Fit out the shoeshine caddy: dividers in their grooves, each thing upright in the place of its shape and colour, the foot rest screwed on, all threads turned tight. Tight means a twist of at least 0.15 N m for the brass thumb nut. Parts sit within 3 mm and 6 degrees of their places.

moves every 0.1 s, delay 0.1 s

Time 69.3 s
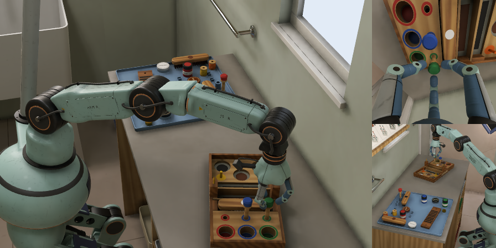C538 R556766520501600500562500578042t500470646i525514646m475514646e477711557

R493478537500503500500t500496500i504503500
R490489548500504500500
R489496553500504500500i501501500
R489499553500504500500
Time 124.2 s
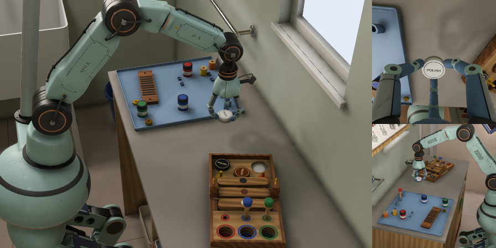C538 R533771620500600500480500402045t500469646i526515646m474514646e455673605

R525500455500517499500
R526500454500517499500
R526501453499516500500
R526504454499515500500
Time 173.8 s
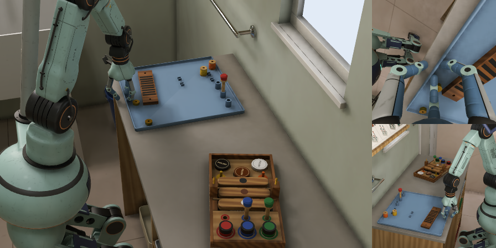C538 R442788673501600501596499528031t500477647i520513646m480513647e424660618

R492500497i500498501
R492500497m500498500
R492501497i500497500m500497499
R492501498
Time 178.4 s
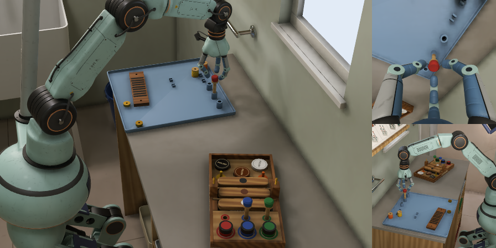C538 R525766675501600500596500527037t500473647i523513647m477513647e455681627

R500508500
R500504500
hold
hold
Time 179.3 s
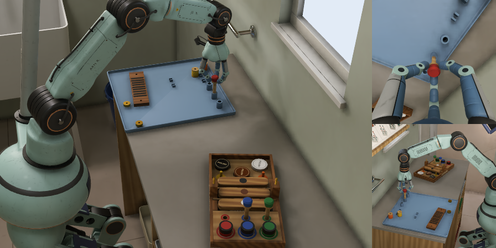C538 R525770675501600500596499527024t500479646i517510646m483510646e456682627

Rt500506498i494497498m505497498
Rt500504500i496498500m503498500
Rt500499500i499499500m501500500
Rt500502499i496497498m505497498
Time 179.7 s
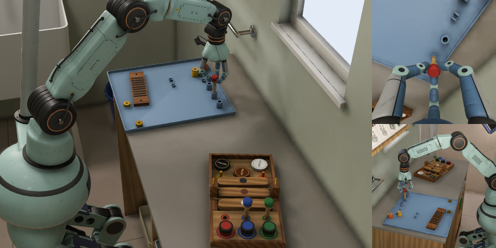C538 R525770675501600500596499527022t500481647i516510647m484510646e456682627

Rt500506497i491494495m509495495
Rt500508497i490494495m510494495
R500496500i491495495
R500489500
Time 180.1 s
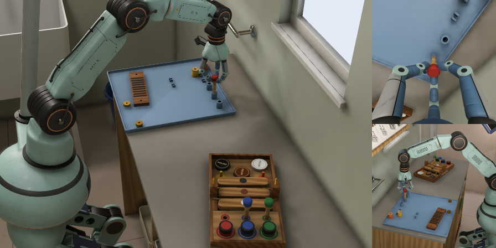C538 R525770675501600500596500527020t500481646i515508646m485509646e456682627

R500483500t500507497
R500479500
R500476493
R500473480
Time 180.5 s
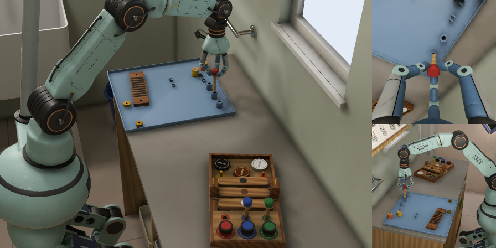C538 R525762675501600500596499527019t500481646i515508646m485509646e455680626

R500475466
R500483454
R500491448
R500496446
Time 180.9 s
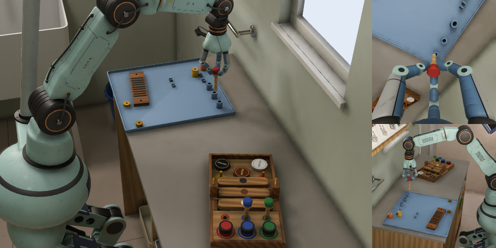C538 R525753658501600500596499527019t500481646i515508645m485509646e450673618

R501498447
R501498447
R500498446
R500499446
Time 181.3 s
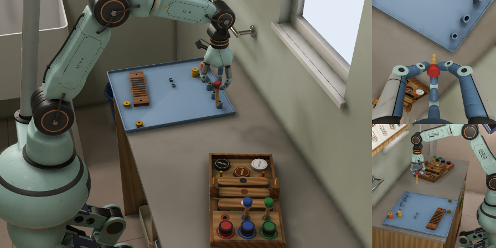C538 R526752634501600500596499527019t500481646i515508645m485509646e446667609

R500499446
R501498447
R501498447
R501499446
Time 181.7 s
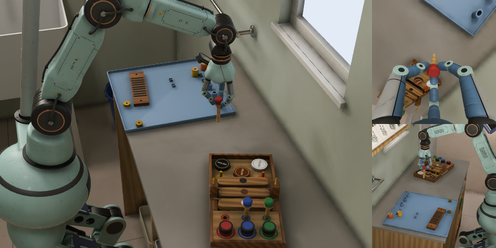C538 R526751611500600500596500527019t500481646i515508645m485509646e442664601

R500499446
R500499447
R501499446
R501499446
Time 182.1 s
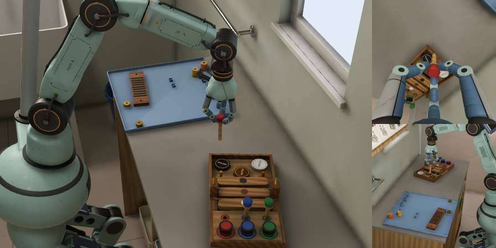C538 R526751587500600500596500527019t500481646i515508645m485509646e442664596

R501498447i492496496m508494496
R501498446
R500499447
R501499447
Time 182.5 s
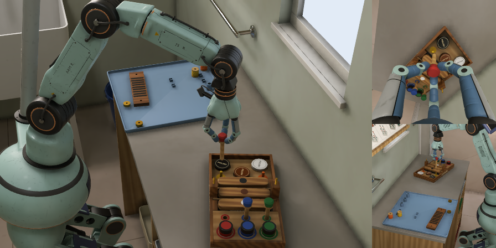C538 R526750563500600500596500527019t500481646i515508645m485508646e445665589

R501499447
R501500446
R501503446
R501507447
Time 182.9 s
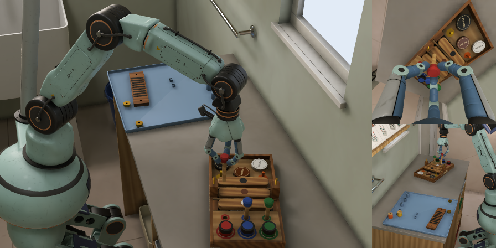C538 R527750539500600500596500527019t500481646i515509645m485508646e450669579

R500514454
R500523465
R500525478
R500520491
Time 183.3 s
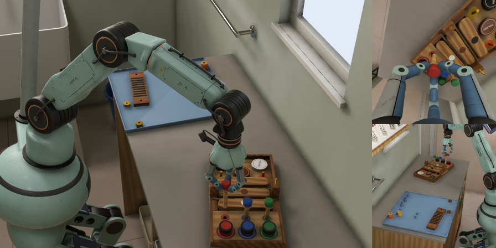C538 R527757521500600500596500527019t500481646i515509645m485508646e455676569

R500512499
hold
R500501500
hold
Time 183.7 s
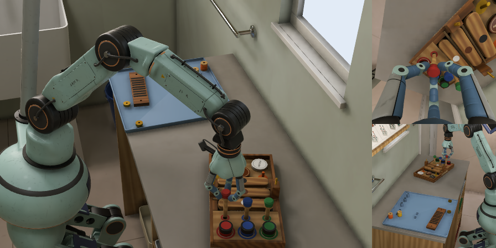C538 R527762520500600500596500527019t500481646i515509645m485508646e456678567

hold
Rt500508496i493495497
hold
hold
R501501500500499500500
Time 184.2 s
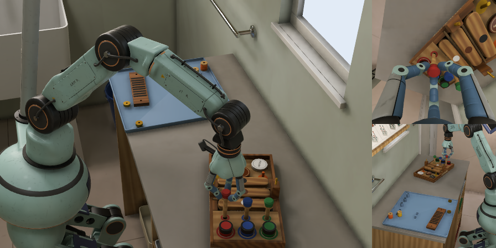C538 R527762520500600500596500527019t500482646i515509646m485508646e456678567

R502502500500499501500
R502503500
R501503500500500501500
R500503500
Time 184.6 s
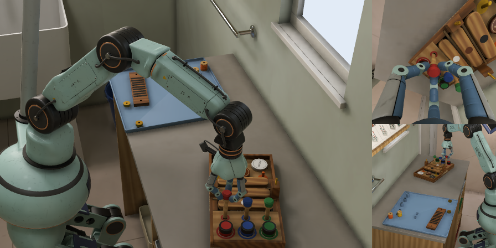C538 R527763520499600500596501528019t500482645i515509646m485508646e457679567

R500504500
R500504500
R500504500
R500505500
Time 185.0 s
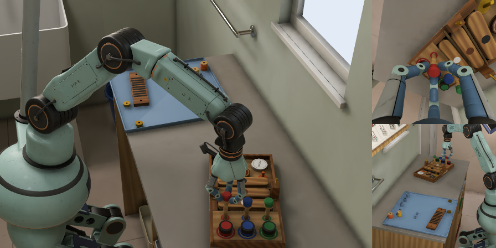C538 R527764520498600500596502528019t500482645i515509646m485508646e458679566

R500506500
R500506499
R500506500
R500506500
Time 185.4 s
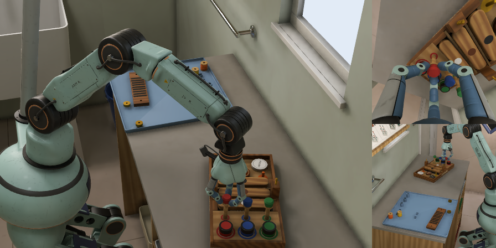C538 R527767520498600500596502528019t500482645i515509646m485509646e458680566

R500505500
R500505500
R500505500
R500504500
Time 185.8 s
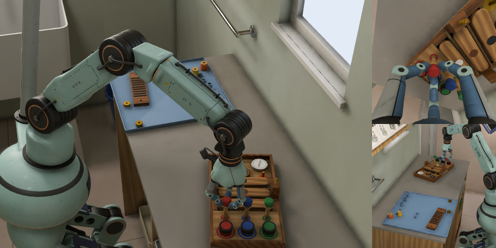C538 R527769520498600500596502528019t500482645i515509646m485509646e459681566

R500502500
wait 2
Rt500503499i496497498m504497498
Rt500499500i499500500m501500500
Rt500498500i502501500m498501500
Rt500496500i504502500m496502500
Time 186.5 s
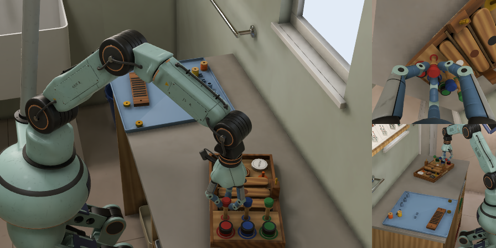C538 R527770520498600500596502528020t500481646i515509646m484509646e459681566

Rt500494500i508504500m493504500
hold
Rt500496501m496503501
hold
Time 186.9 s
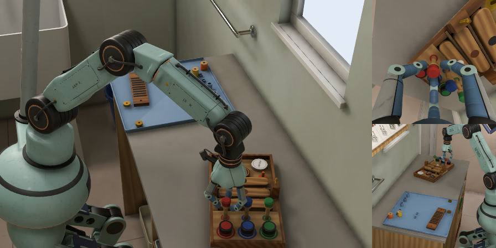C538 R527770520498600500596502528033t500475646i521512646m479512646e459681566

R500495500
R500485500m499500500
R499476506
R498471517
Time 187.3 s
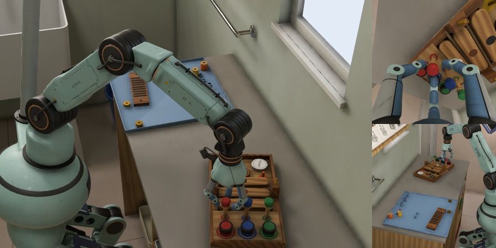C538 R528767520498600500596502528037t500473647i523513646m477513647e458680566

R497474532
R495485546
R494494553
R494499555
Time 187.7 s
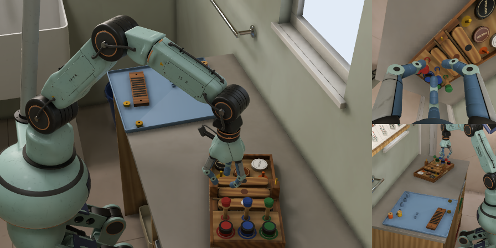C538 R526757533499600499596501528038t500473647i523513646m477513646e453673574

R494501555
R495502555
R495502555
R494502554
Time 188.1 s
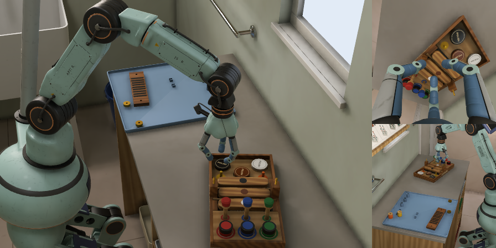C538 R524757557499600499596502528038t500473647i523513646m477513646e446667586

R494502554
R495502555
R495502555
R494502555
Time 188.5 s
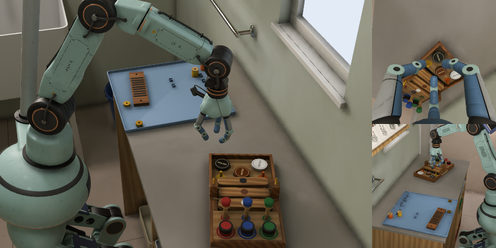C538 R521758581499600499596501528038t500473647i523513646m477513646e441663594

R494501554
R494501555501500499500
R495502554
R495502555
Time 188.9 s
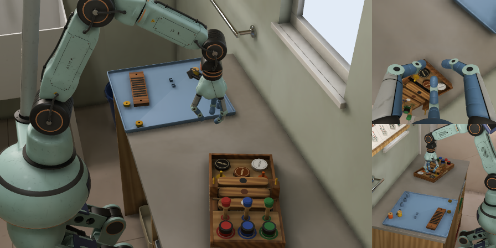C538 R519759606500600499596501527038t500473647i523513646m477513646e438662600

R495502555
R495502554
R495502555
R495502555
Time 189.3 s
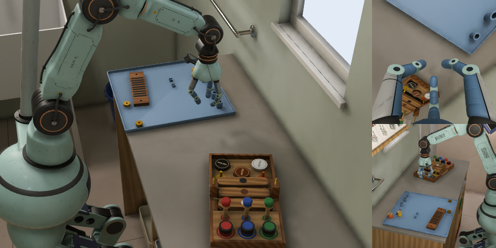C538 R516759630500600499596500527038t500473647i523513646m477513646e439663606

R495502555
R495502555
R495502554
R495502555501501500500
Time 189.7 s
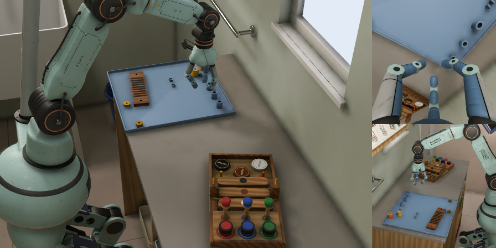C538 R514760654500600499596500527038t500473647i523513646m477513646e443667614

R495502555
R495502555
R495503555
R495505554
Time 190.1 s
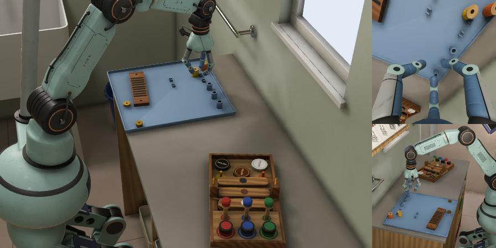C538 R511761679500600499596500526038t500473647i523513646m477513646e447674625

R495509554
R495514553
R496521545
R497528534501500499500
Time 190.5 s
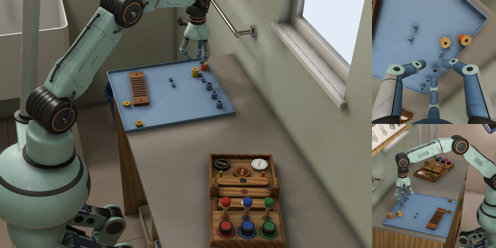C538 R509765702500600499596500526038t500473647i523513646m477513646e451685639

R498528521
R500522509
R501513502
R500506500
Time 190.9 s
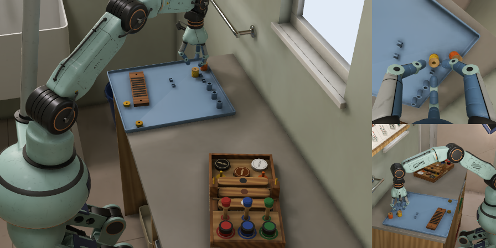C538 R508776713501600499596500526038t500473647i523513646m477513646e453694647

hold
R500500499
hold
hold
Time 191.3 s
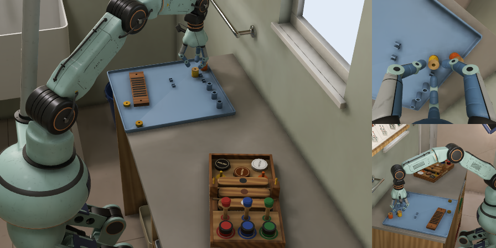C538 R508777713501600500596499526038t500473647i523513646m477513646e453694647

hold
R500505500
R500511499
R501513499500499500500
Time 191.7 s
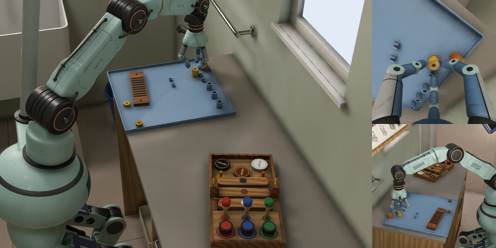C538 R508779713501600500596499526038t500473647i523513646m477513646e453694647

R501512500
R500510500500500500500
R500507500
hold
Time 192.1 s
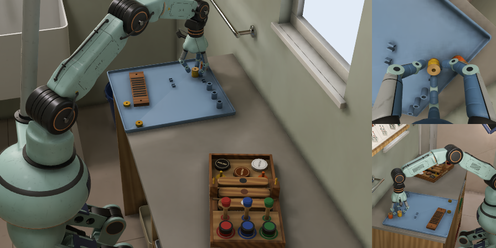C538 R508784713501600500596499527038t500473647i523513646m477513646e454696648

hold
hold
Rt500511500i490495500m510495500
Rt500503499i497499499m504498499
Rt500503500i497499500m503498500
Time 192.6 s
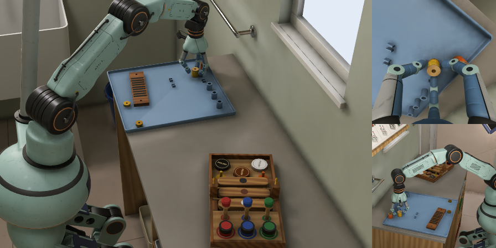C538 R508784712501600500596499527034t500475647i522512646m478512647e454696648

Rt500505500i496498500m504497500
Rt500504501i497498501m503498501
Rt500505500i496498500m504498500
Rt500502499i498499499m503499499
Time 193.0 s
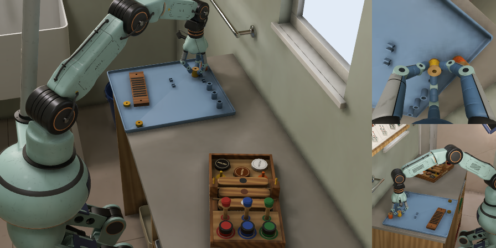C538 R508784712501600500596499527023t500481647i517510647m483509647e454696648

Rt500506497i494496496m507497496
Rt500508496i489494494m511494494
Rt500509496i489493494
R500496500t500508496i489494495
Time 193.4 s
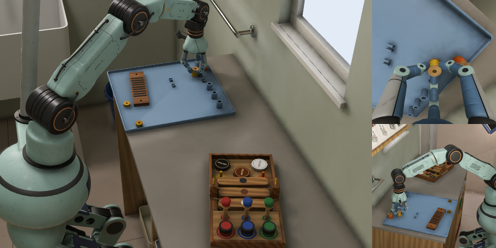C538 R508784712501600500596499527021t500482646i517510646m485509646e454696648

R500488500
R501478493
R502470481500499500500
R503470467500498500500
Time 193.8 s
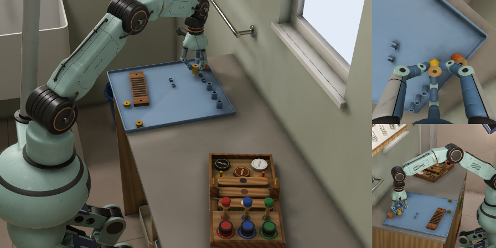C538 R508779711501600500596499527020t500483646i516510646m485509646e453694646

R505477455500498500500
R506486448500498501500
R507493446499497501500
R507496445499497500500
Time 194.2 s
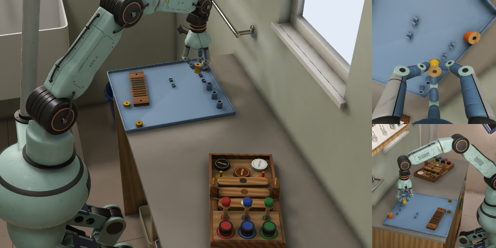C538 R510769693501600501595499530020t500483646i516510646m485509646e450681634

R506498445499497500500
R506498445499497500500
R507498445499498500500
R507498446499497500500
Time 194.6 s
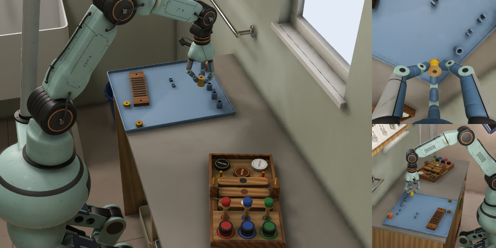C538 R513768669501600500594499535020t500483646i516510646m485509646e447672621

R507499445500497500500
R506499446500497501500
R506498446499497500500
R507498445499497500500
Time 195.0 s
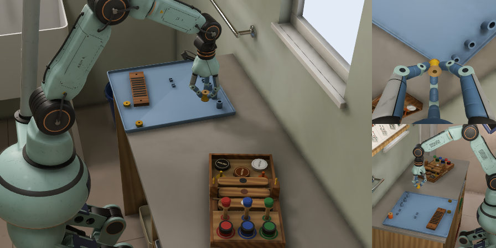C538 R516767645500600501592500539020t500483646i516510646m485509646e444667611

R507498446499497500500
R507498446499497500500
R507498445499497500500t500507497i490493495m510495495
R507499445499497500500
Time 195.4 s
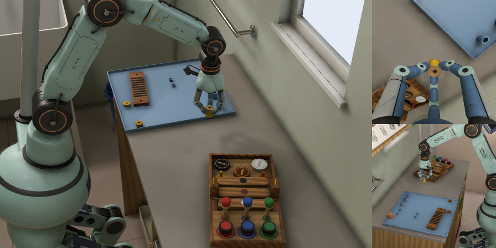C538 R519766620500600501590500543020t500483646i516510646m485509646e443665604

R507499445499497500500
R507498445499497500500
R507498446499497500500
R507500446499498500500
